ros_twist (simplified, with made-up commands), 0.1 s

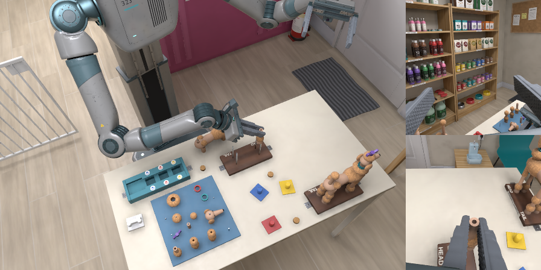R 591 155 1015, 37 70 -61, 88 -47 0, 14. L 594 390 1338, 58 -81 -7, -80 -59 13, 128. Base. Camera 1036 -337 2018, -48 26 -84, 58 81 -8

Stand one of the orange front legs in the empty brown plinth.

right_twist: {linear: {x: -0.003, y: 0.010, z: -0.044}, angular: {x: 0.00, y: 0.00, z: 0.00}}
right_gripper: {position: 0.000}
left_twist: {linear: {x: 0.000, y: 0.000, z: 0.000}, angular: {x: 0.00, y: 0.00, z: 0.00}}
left_gripper: {position: 0.128}
cmd_vel: {linear: {x: 0.000, y: 0.000}, angular: {z: 0.00}}
